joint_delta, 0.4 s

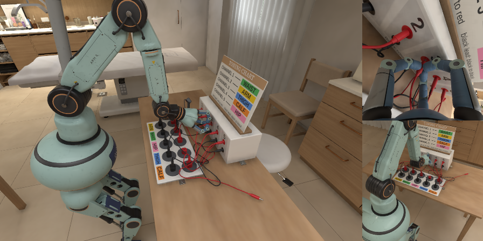R joints 7 31 136 -8 -54 62, 517 -39 91, 85 1 -52, 27 -86 43, 7, tips 0 -11 133, 8 5 129, -11 8 132. Torso joints 272. Base. Camera 232 -704 612, 18 80 -57, 97 -24 -2

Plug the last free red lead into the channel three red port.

R498504487501508501498t500499500i501500500m499500500 B500500500
